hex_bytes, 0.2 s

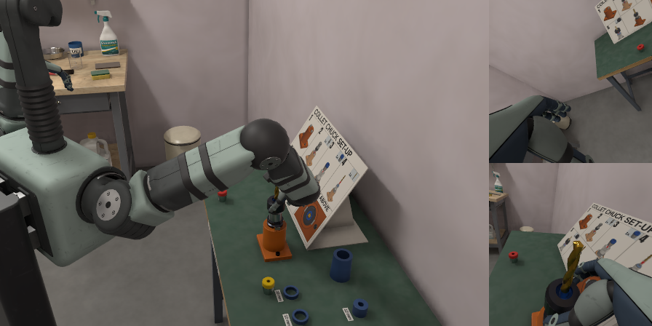R 94 732 1013, -50 82 28, 48 0 88, 57, tips 12 4 105, 20 74 106, 5 74 106, -9 34 55. L -567 522 1283, 0 100 0, -63 0 -77, 81, tips 13 10 103, 18 -89 104, 3 -89 105, -11 -90 102. Base. Camera 895, 0 51 86, 100 -1 0

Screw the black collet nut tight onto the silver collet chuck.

8048137FEA977FA44349A800800800800800800800800800800800800800800800800800800000800800800800800800800800800800800800800800800
